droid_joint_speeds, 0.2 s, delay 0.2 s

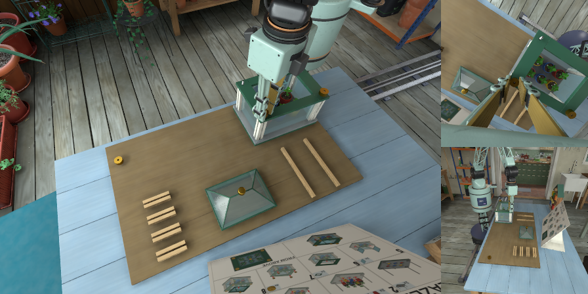R joints -17 35 112 0 34 -70, 703 209 177, 0 0 -100, -100 5 0, 25. Torso joints 167. Base. Camera 1099 393 680, -37 -34 -86, -66 75 -1

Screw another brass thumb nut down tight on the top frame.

[0.01, -0.01, 0.03, 0.03, -0.05, 1.49, 0.88, 0.000, 0.000, 0.000, 0.00]
